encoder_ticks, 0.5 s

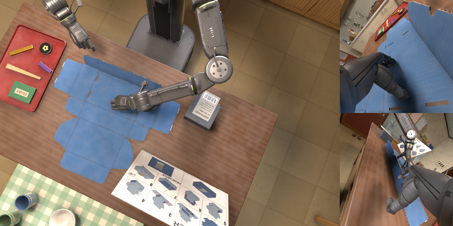R joints 45 80 -70 140 64 -29 3, 356 -152 59, 13 21 -97, 50 83 24, 38, tips 13 5 96, 13 74 97, 5 37 63, -8 34 55, -18 33 50. L joints 76 43 -95 94 97 -41 -30, 523 91 13, 2 -2 -100, -31 95 -3, 81, tips 14 7 102, 18 -89 104, 3 -89 105, -11 -90 102, -24 -88 86. Torso joints 658. Base. Camera 608 341 1047, -12 -5 -99, -41 91 1
2561,2964,1248,3639,2779,1723,2078,38,13,5,96,13,74,97,5,37,63,-8,34,55,-18,33,50,2918,2536,970,3114,3149,1578,1712,81,14,7,102,18,-89,104,3,-89,105,-11,-90,102,-24,-88,86,658,0,0,2048

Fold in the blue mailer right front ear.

2455,2978,1232,3583,2597,1885,2180,38,13,5,96,13,74,97,5,36,62,-8,34,55,-18,32,50,2915,2526,963,3100,3147,1569,1710,80,14,6,103,18,-89,104,5,-87,106,-11,-90,102,-24,-88,86,657,0,0,2048
